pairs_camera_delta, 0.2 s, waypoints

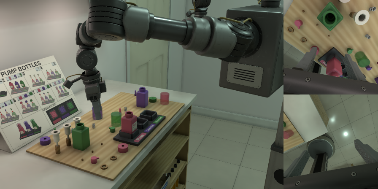R 307 -292 1596, 0 93 36, 64 -27 72, 110. L -160 64 1091, 14 92 38, -11 -36 92, 66. Base. Camera 595, 0 -93 -36

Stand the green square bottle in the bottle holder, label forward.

R: position x=+0 y=+0 z=+0 | L: position x=-42 y=+13 z=-12 rotation rx=+0.1 ry=+17.1 rz=+12.1
